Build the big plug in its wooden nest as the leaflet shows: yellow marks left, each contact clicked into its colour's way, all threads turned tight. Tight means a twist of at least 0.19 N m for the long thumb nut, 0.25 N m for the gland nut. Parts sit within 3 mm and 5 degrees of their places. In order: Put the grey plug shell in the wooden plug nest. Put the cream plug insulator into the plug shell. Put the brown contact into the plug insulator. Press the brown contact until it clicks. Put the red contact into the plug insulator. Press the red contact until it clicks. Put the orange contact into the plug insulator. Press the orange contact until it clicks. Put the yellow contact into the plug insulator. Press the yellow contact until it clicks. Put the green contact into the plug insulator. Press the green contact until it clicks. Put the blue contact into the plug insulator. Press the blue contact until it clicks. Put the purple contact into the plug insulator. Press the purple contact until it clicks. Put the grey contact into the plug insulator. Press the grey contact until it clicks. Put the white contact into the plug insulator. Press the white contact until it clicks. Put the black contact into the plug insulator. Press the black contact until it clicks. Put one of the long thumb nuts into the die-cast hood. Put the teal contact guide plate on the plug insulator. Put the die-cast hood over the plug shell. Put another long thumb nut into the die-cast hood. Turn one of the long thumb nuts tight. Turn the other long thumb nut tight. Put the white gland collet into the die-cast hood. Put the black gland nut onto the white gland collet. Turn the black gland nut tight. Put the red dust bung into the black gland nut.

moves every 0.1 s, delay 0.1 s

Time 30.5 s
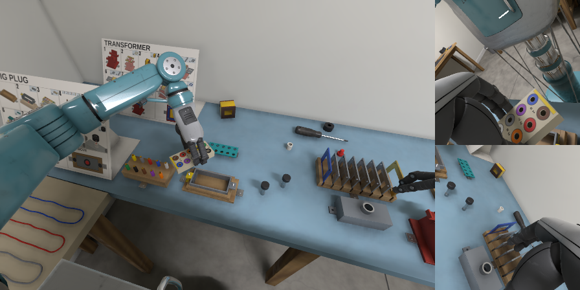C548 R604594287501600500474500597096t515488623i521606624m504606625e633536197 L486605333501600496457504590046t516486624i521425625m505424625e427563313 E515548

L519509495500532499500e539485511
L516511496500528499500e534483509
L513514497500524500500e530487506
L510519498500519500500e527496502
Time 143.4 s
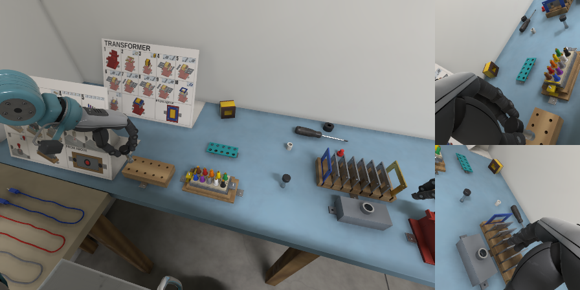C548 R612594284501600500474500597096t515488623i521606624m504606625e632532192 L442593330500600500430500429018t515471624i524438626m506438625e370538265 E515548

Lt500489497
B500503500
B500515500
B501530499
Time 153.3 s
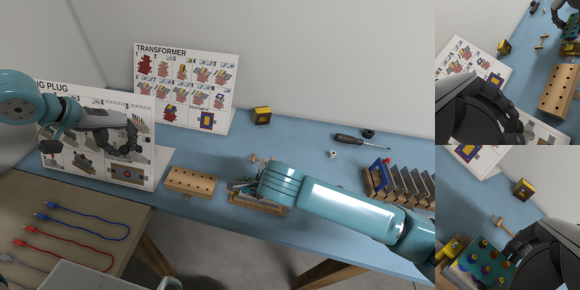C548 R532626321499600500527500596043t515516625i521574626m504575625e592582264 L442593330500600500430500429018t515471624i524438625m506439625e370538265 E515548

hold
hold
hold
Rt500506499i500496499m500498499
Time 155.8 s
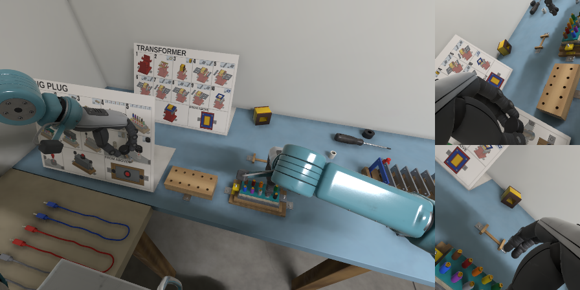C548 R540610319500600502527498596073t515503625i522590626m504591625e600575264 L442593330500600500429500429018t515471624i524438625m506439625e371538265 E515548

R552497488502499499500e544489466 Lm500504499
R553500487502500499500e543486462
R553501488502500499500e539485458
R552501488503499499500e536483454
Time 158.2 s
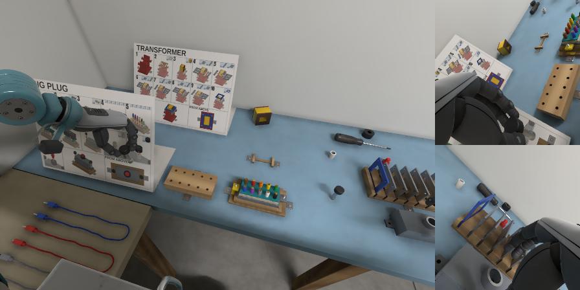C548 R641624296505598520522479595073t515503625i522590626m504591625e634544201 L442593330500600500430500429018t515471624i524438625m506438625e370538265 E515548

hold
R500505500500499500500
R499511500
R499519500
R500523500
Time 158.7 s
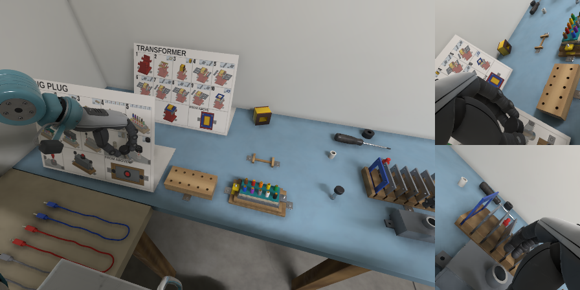C548 R641628296505598520521479596073t515503625i522590626m504591625e634547203 L442593330500600500430500429018t515471624i524438625m506438625e370538265 E515548

R500520500
R500514500
R500508500
hold
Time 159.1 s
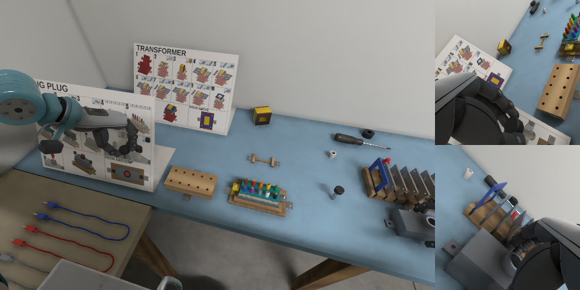C548 R641635296504598520521479596073t515503625i522590626m504591625e633551204 L442593330500600500430500429018t515471624i524438625m506438625e370538265 E515548

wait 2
Rt500502500i500496500m500495500
hold
Rm500495500
Rt500502500i500496500m500495500
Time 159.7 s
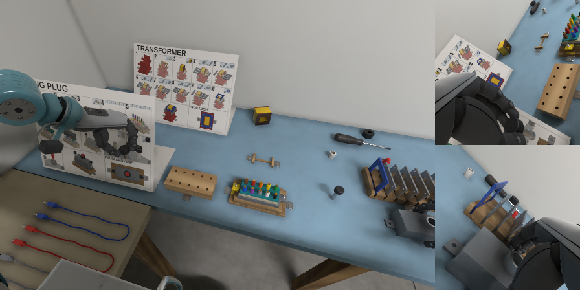C548 R641635296505598520521479596067t515504625i521587626m504586625e633551204 L442593330500600500430500429018t515471624i524438625m506438625e370538265 E515548

Rt500502500i500496500m500495500
Rt500502500i500496500m500499500
Rt500502500i500496500m500501500
Rt500503500i500495500
Ri499500500
Rt500503500
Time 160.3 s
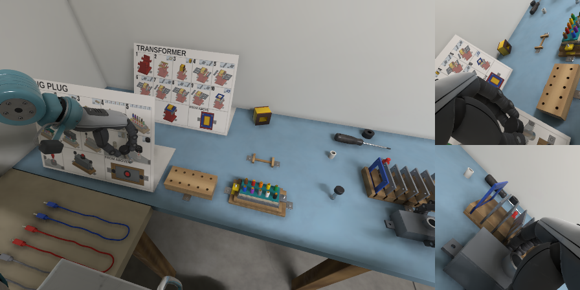C548 R641635296505598520521479595061t515507625i521581626m504585626e633551204 L442593330500600500430500429018t515471624i524438625m506438625e370538265 E515548

Rt500502500i500497500m500498500
Rt501510499i500491499m500495499
Rt501517499i500486499m500493499
Rt501519498i500487498m500494499 Lt500490498m500505498
R500496500t501520498i500485498m500493499
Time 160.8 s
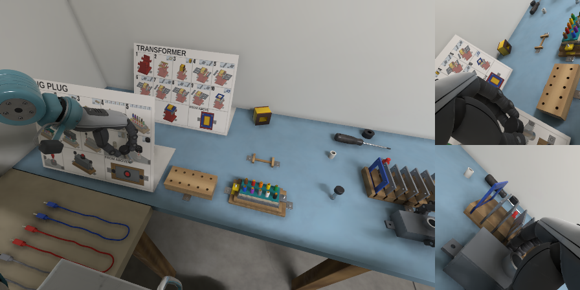C548 R641635296505598520521479596057t515509625i521580626m504582625e633551204 L442593330500600500430500429018t515471624i524438625m506438625e370538265 E515548

R500491500t501521498i499485498m500493499
R500481500501500500500
R500469500
R500458500
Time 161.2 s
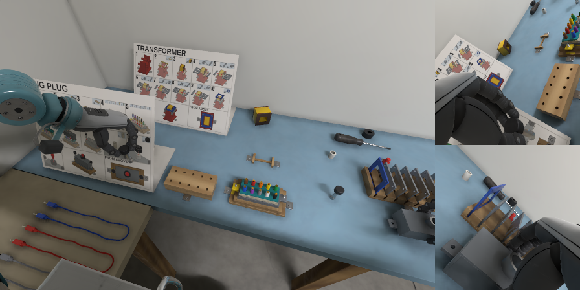C548 R641629296505598521521479595056t515509625i521579625m504580625e633546202 L442593330500600500430500429018t514471625i524438625m506439625e370538265 E515548

R498451500
R489452502 Lt502489497
R476460505
R463473508
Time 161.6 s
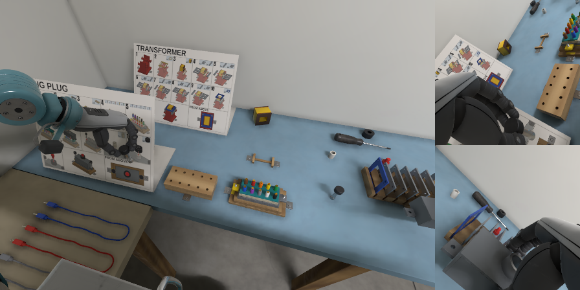C548 R638610297505598521521479595056t515509625i521579625m504580625e633538197 L442593330500600500430500429018t515471624i524438625m506439625e370538265 E515548

R454487510500501500500
R450496512
R449499512
R449500512e501519527
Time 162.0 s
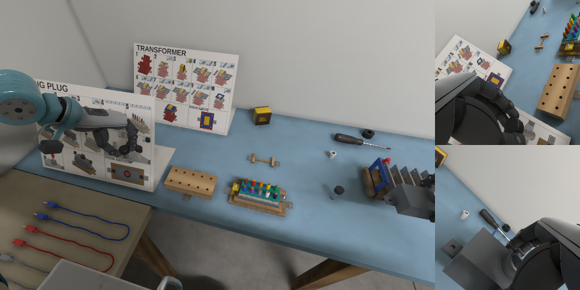C548 R618605301505598520522479595056t515509625i521579625m504580625e634543203 L442593330500600500430500429018t515471624i524438625m506439625e370538265 E515548

R449500511
R449498512
R448500511500501501500
R448500512
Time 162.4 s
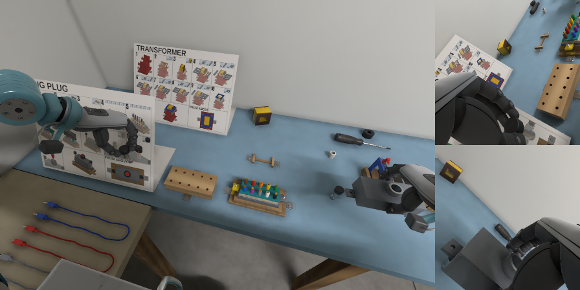C548 R596605306505598521522479595056t515509625i521579625m504580625e633553217 L442593330500600500430500429018t515471624i524438625m506439625e370538265 E515548

R449500512
R449499511
R449499511500501500500e476526548
R449499511e471523549
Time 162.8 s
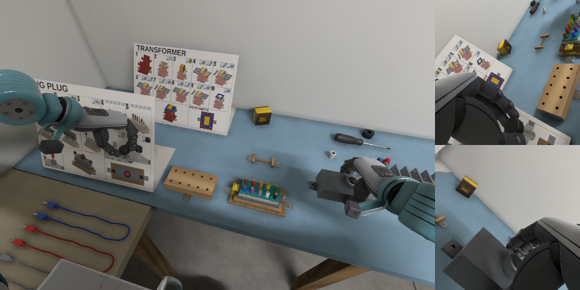C548 R574605311505598521524479595056t515509625i521579625m504580625e625566237 L442593330500600500430500429018t515471624i524438625m506439625e370538265 E515548

R449500512e466521547
R449500511e462519543
R449499511e458516540
R450500511500500500500e457513536
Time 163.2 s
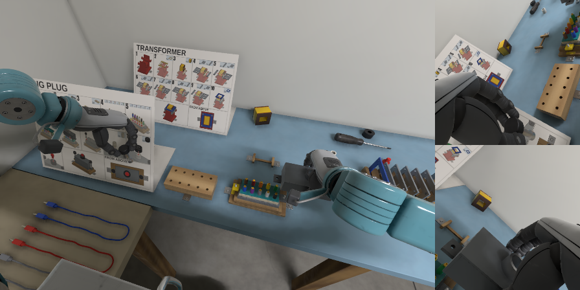C548 R552605316505598520524479595056t515509625i521579625m504580625e609574256 L442593330500600500430500429018t515471624i524438625m506439625e370538265 E515548

R453503510500501500500e458510531
R462509508e465509521
R475517505
R487520502
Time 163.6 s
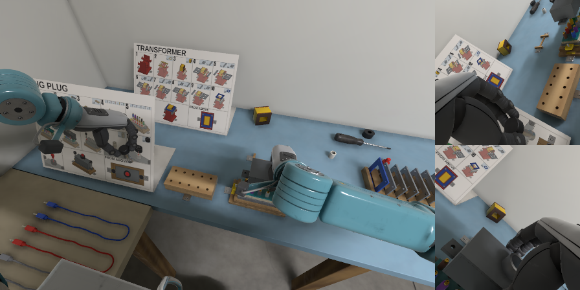C548 R534608320506598520525479594056t515509625i521579625m504580625e594579265 L442593330500600500430500429018t515471624i524438625m506439625e371538265 E515548

R495517501
R499511500
hold
hold
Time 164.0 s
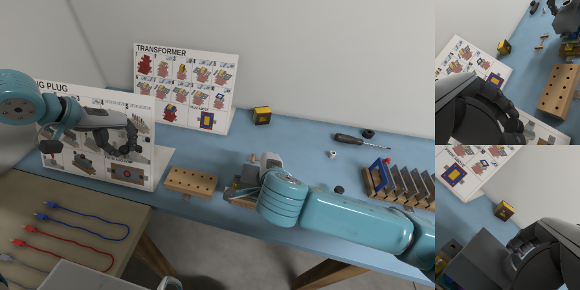C548 R532614320505598520525479594056t515509625i521579625m504580625e593581264 L442593330500600500430500429018t515471624i524438625m506439625e370538265 E515548

hold
R500502501499500500500
R500506503498501500500
R500511503
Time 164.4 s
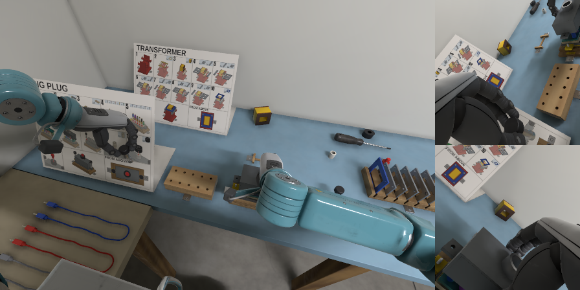C548 R532615321506598519526480595056t515509625i521579625m504580625e592581264 L442593330500600500430500429018t515471624i524438625m506439625e370538265 E515548

R500514501499500500500
R500513500
R500509500
R500504500
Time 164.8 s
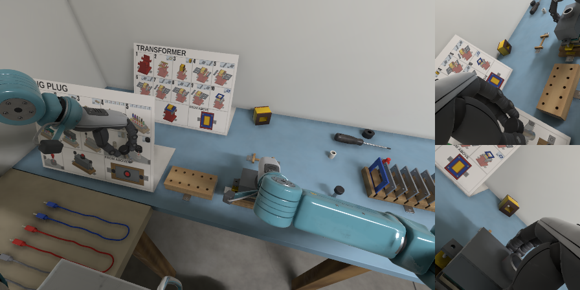C548 R532621321506598518526481595056t515509625i521579625m504580625e592583263 L442593330500600500430500429018t515471624i524438625m506439625e370538265 E515548

hold
hold
R500501499
R500502500
R500504500e501498501
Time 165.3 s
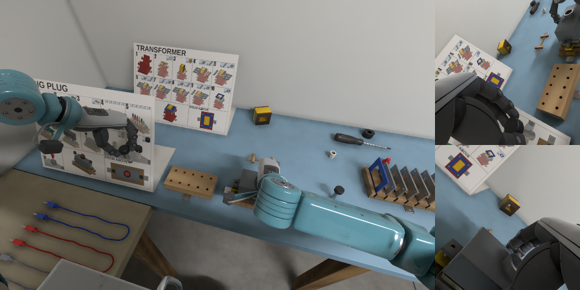C548 R532622321506598518526481595056t515509625i521579625m504580625e592584262 L442593330500600500430500429018t515471624i524438625m506439625e370538265 E515548

R500504500
R500504500
R500504500
R500504499
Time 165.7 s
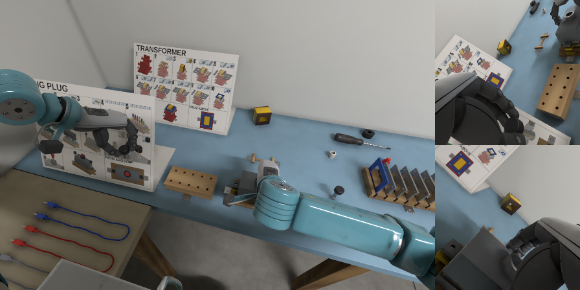C548 R532623321506598518526481595056t515509625i521579625m504580625e592583262 L442593330500600500430500429018t515471624i524438625m506439625e370538265 E515548

R500499500
hold
hold
hold
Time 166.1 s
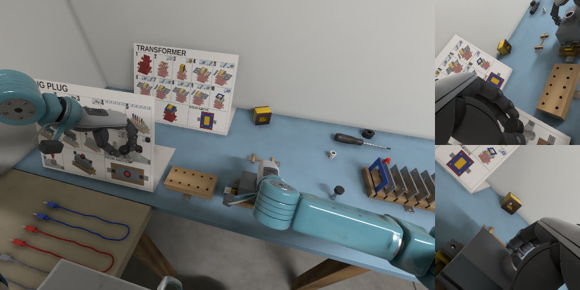C548 R532623321505598518526481595056t515509625i521579625m504580625e592583262 L442593330500600500430500429018t515471624i524438625m506439625e370538265 E515548

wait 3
R500500499
R500501500
R500502500500499499500
hold
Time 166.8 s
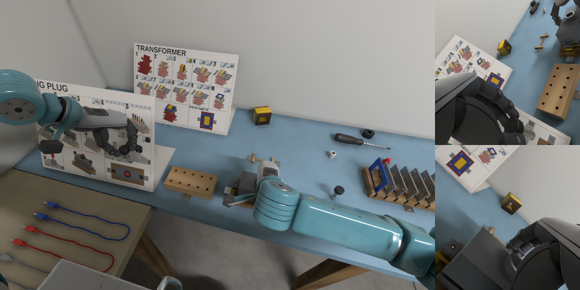C548 R532624321506598518526481595056t515509625i521579625m504580625e592584262 L442593330500600500430500429018t515471624i524438625m506439625e370538265 E515548

R500501499500499500500
R501501499
R501502500
R501502501
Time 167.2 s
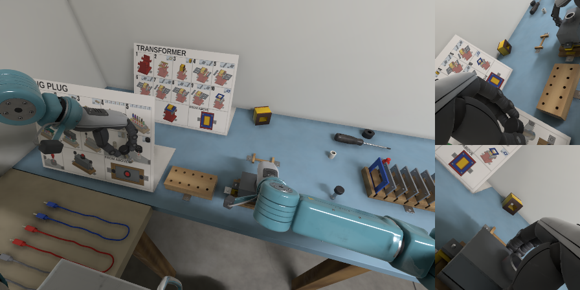C548 R532625321506598518524481595056t515509625i521579625m504580625e592584262 L442593330500600500430500429018t515471624i524438625m506439625e370538265 E515548

R501502501
R501501501
R501501501500501500500
R500501502
